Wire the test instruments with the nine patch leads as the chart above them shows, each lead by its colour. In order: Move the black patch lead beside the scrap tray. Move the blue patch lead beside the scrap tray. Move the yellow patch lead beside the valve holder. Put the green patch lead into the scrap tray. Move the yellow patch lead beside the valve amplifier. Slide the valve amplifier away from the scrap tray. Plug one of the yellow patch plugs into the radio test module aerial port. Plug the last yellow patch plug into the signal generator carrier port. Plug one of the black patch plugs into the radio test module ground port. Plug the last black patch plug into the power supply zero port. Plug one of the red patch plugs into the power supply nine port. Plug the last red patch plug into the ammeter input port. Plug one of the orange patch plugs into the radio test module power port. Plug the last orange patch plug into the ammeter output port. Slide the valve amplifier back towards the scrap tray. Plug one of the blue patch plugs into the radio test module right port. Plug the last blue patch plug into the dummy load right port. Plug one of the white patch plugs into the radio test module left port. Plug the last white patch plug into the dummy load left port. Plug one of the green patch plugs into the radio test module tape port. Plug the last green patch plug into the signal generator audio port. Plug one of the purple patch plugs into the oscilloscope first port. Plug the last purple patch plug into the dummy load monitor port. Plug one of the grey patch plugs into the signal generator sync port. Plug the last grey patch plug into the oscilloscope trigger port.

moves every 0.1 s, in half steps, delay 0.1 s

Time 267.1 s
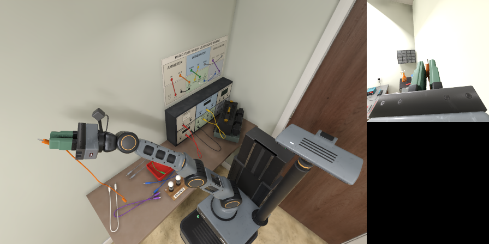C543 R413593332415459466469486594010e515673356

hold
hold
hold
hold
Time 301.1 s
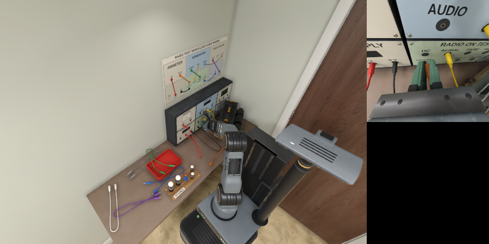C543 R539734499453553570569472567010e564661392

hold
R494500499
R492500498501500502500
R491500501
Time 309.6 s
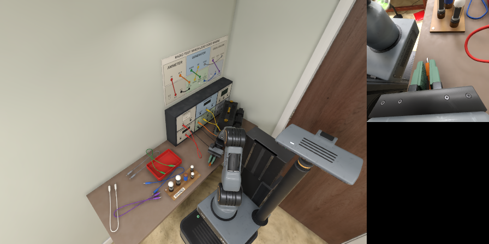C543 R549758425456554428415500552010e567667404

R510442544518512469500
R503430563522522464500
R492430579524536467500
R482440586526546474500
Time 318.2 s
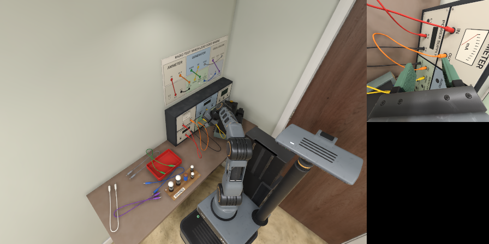C543 R535709473444580523423440520057e564657377

R518498491525448472500
R519500492525448472512
R519500492523448470500
R522498493522448471513
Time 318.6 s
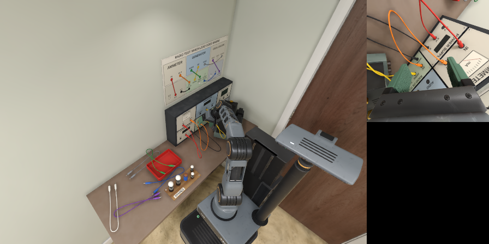C543 R540709471455588518412460474078e564657378

R522496493522446471500
R520498494520446472507
R520498494520446472500
R521496496520446472500
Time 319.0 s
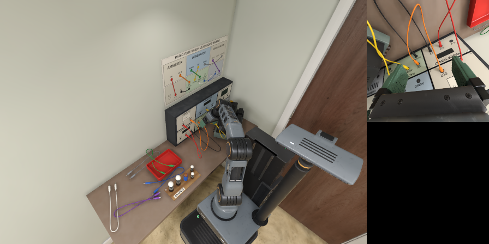C543 R544708470465592516422481441094e564657377

R522494497520448472500
R522494497519448471500
R521494496517448472500
R517496496515454476500
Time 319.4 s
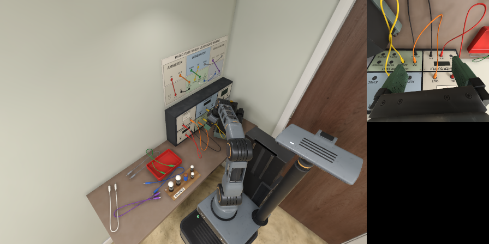C543 R549707469479596519453507412094e564656375

R513496498511464481500
R509498499507476486500
R504498499503488493500
hold
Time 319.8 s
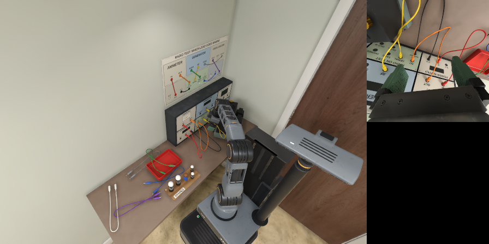C543 R551707469486597521473516405094e564656374

hold
hold
B499500500
B493500499
B482500497
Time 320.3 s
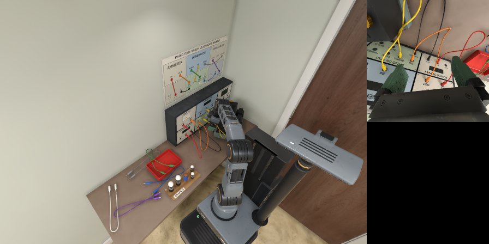C543 R551707469485597521472516405094e564656374

B469500497
B457500501
B447499501
B440499499
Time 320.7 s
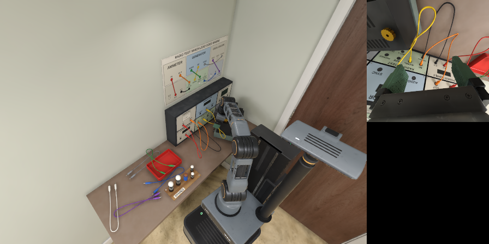C543 R563707476486597521470516406094e573656381

B435499496
B434499493
B435499493
B439499492
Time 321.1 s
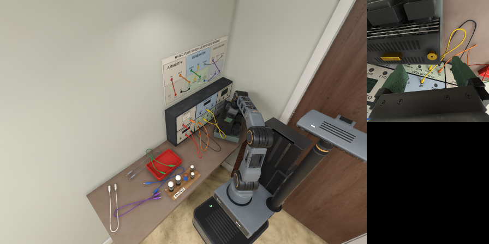C543 R586707492486597521468516407094e595656396

B447499492
R499500498 B458499493
B469499494
B481499495
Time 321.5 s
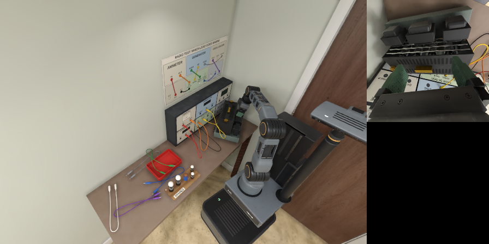C543 R607707505487597522466516407094e614656409

hold
hold
hold
hold
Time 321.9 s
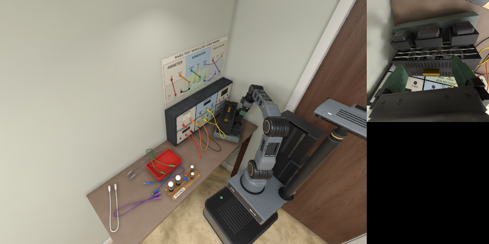C543 R612707508487597522466516407094e618656412

hold
hold
R501520504494500499460 B500500500
R500544507488500500460
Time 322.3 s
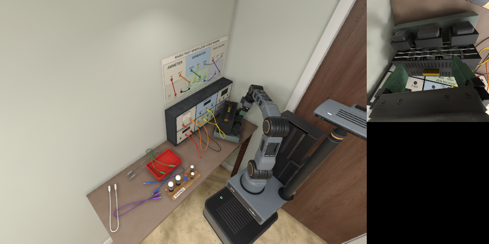C543 R612707508487597522466516408094e618656412

R499568513483500499460
R500578514480500499500
R496570512481500500500
R494550509487500502500
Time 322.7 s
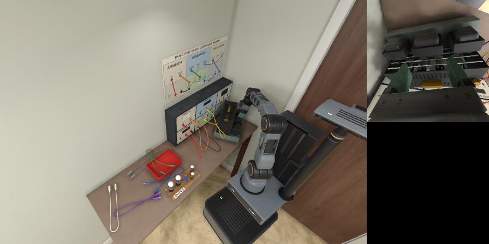C543 R612721511487599509466504406067e618659423

R494526502
hold
R500500500500500500482
hold
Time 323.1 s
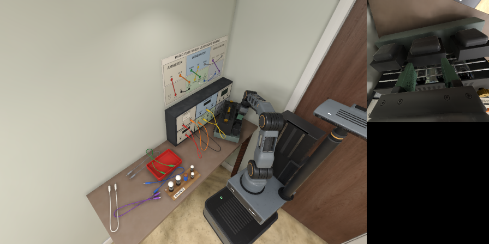C543 R611726511487599505466500406054e618659425

hold
hold
hold
hold
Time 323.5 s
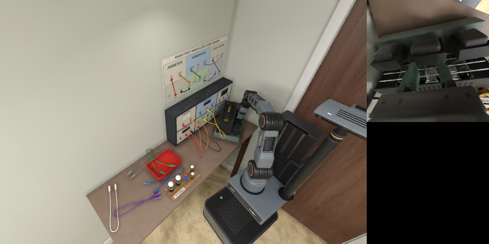C543 R611726511487599505466500406036e618659425

R500500500500500500540
R500504500500500500540
R500510500500500500540
R500512500500500500540
R500512500500500500540
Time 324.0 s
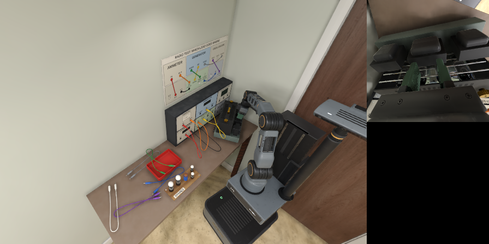C543 R611727511487599505466500406045e618659426

R500512500500500500540
R500512500500500500535
R500510500
R500510500
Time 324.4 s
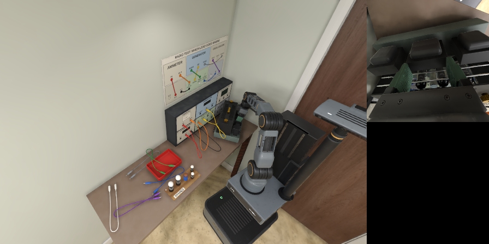C543 R611730511487599505466500406081e618660426

R500512500
R500512500
R499512498
R499512498
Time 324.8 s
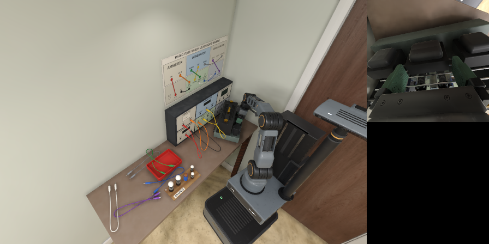C543 R611732511487599505466500406094e618660427

R500512500
R501512502
R500512500
R500512500
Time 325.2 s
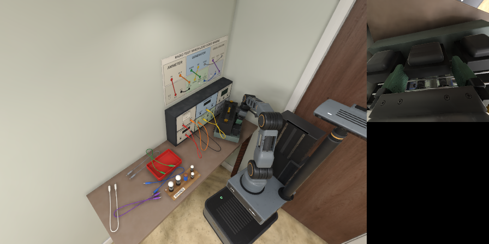C543 R611735511487599505466500406094e618660428

hold
R500502500
hold
hold
R500500500500500500460
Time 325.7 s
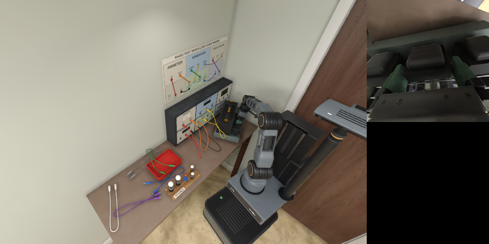C543 R611736511487599505466500406094e618660428

R500500500500500500460
R500500500500500500460
hold
R500500500500500500460
R499498498500500500490
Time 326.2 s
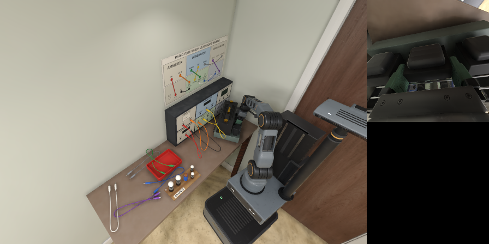C543 R611736511487599505466500406084e618660428

R499498498500500500490
R499498498500500500490
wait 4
R499490498
R499482498
R492480491
R483480482500502500500
R475480473502504499500
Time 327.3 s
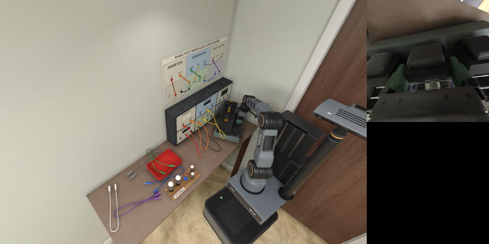C543 R611736511486599504466499406084e618660427

R470480465
R463482458
R458482454500504500500
R453484450
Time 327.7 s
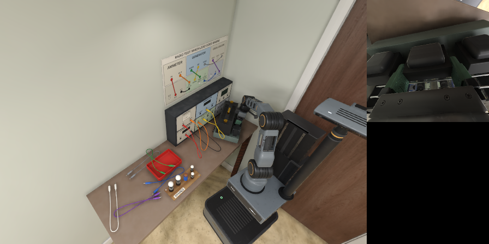C543 R610735509488599505462500408084e617659424

R494496492502500499500 B500500500
B500500500
R501498502
hold
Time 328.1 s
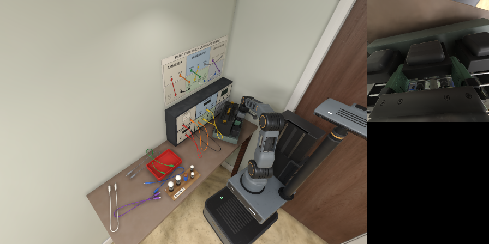C543 R609735507488599505460499409084e617659424

hold
hold
R502500503
R502498503
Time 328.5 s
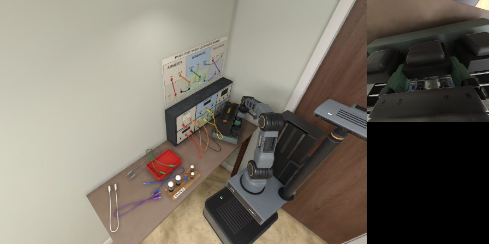C543 R609735507488599505460499409084e617659424

R501498502
R500496500
R498496497
R494494494
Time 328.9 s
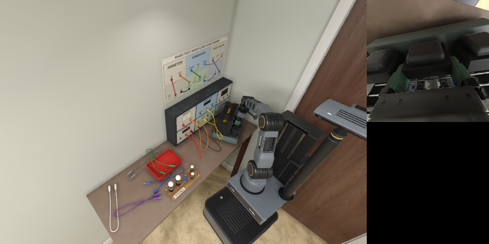C543 R609735507488599505460499409084e617659424

R491492489
R486492486
R483492482
R478492478503496501500
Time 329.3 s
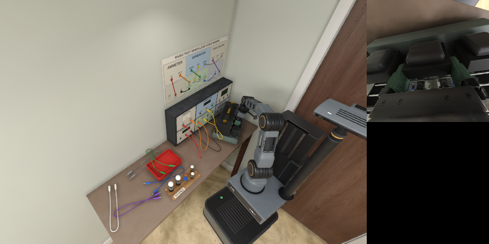C543 R609735507488599505460499409084e617659424

R475492473
R470492469
R467492464
R463490462
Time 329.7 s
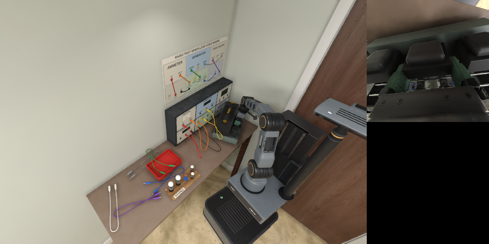C543 R608735507488599506459501409084e617658422

R462490460
R461490459
R494496492502500499500 B500500500
hold
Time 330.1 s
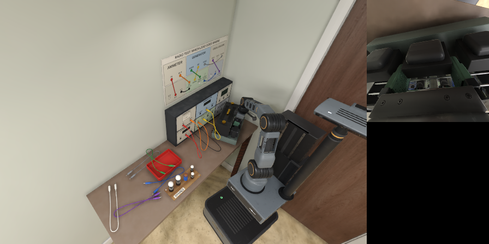C543 R607735505488599507457501410084e616658420

hold
hold
hold
R498498497
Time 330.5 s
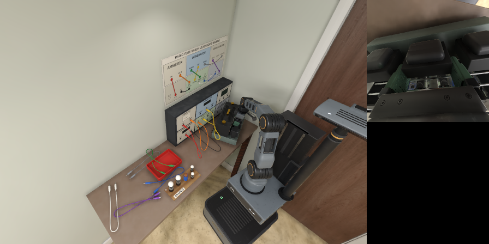C543 R607735505488599507457501410084e616658421

R499498498
R499500498500500500500 B500500500
hold
hold
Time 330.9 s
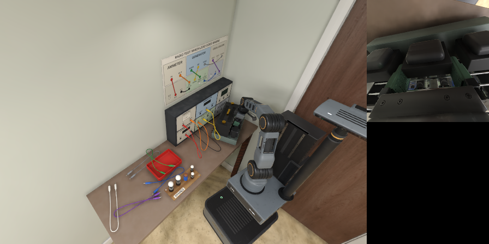C543 R607735505488599507457501410084e616658422

hold
R500500500
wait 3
R500500500502500499510
R500496500503502498500
R502484499
R502470499
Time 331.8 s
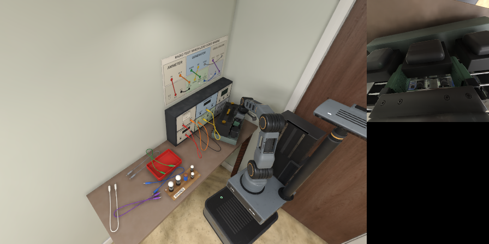C543 R607734505489599507457501410089e617658421

R502456499
R499454498502500499486
R495462477502500503500
R490474452506500508500
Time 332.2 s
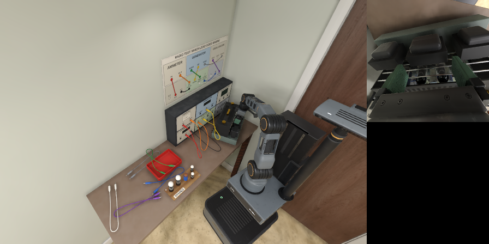C543 R607726505489599508457503410094e617657419

R488488438505500511500
R487496437506500513500
R488504438504500514500
R488504438504500514500
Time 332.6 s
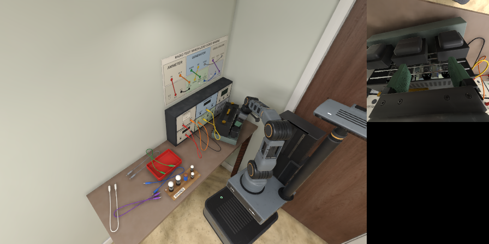C543 R604724491480597513456503410080e618655402

R488504438503500512500
R487504444505500511500
R490514466
R493522490
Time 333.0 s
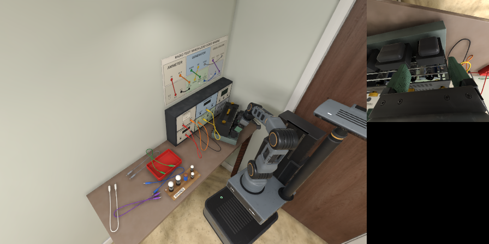C543 R601725480473595516456503410080e618656391

R497518502
R498506501
hold
hold
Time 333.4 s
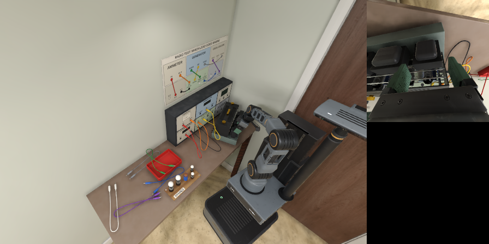C543 R601728480473595516456502410080e618656391

hold
R498504501
R497510502
R496512501
R497510499
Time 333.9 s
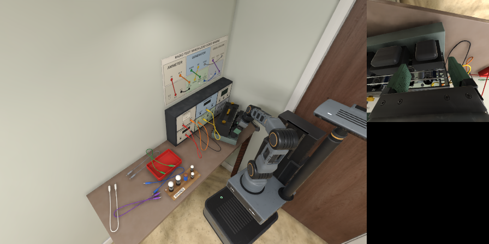C543 R600729480473595516456502410080e618656392

R497510502
R497512502
R497512502
R496510501
